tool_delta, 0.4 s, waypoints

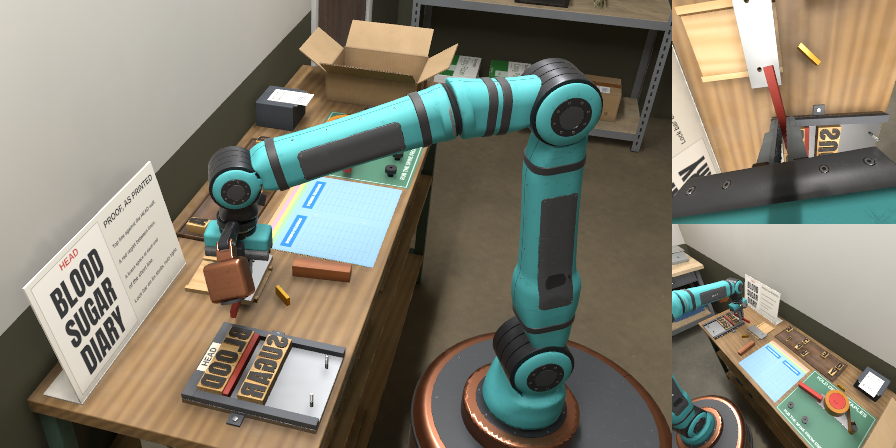R -152 842 1024, 0 100 1, 99 0 -10, 9. Camera 942, 1 57 82, 100 -2 0

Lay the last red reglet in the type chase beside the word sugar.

R393589506500499498491
